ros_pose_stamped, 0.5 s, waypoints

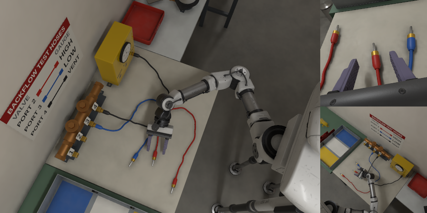R 643 170 44, -22 78 -59, 96 28 0, 60. Camera 527 421 1279, 15 -33 -93, -89 -46 3
pose: {position: {x: 0.6428, y: 0.1703, z: 0.0436}, orientation: {x: -0.536, y: -0.712, z: -0.275, w: 0.361}}
gripper: {position: 0.0601}

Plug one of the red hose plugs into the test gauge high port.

pose: {position: {x: 0.6405, y: 0.1832, z: 0.0287}, orientation: {x: -0.545, y: -0.718, z: -0.263, w: 0.343}}
gripper: {position: 0.0361}
